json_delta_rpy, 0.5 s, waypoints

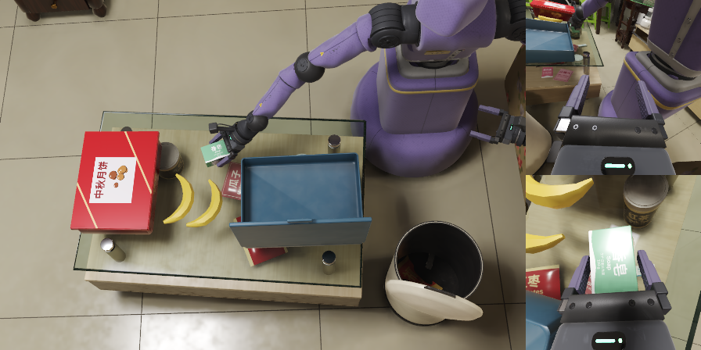R 263 -645 414, 24 -73 -64, -95 -31 0, 68. L 277 89 570, -40 -91 -7, -91 39 9, 68. Camera 1076 -371 2212, -38 -7 -92, 1 100 -8

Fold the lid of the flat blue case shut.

{"right": {"position": {"x": -3.4, "y": 18.2, "z": 48.1}, "rotation": {"roll": 0.9, "pitch": -0.8, "yaw": -0.6}}, "left": {"position": {"x": -0.3, "y": 0.0, "z": 0.1}}}
